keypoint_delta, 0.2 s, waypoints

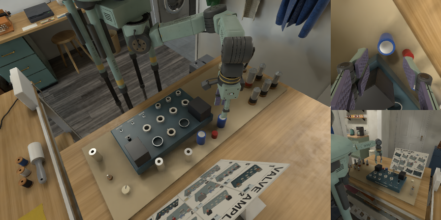R 155 528 417, -1 100 0, 0 0 -100, 52. Base. Camera 655, -9 77 63, 99 12 0

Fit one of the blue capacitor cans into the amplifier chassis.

R506523497507501499498499499
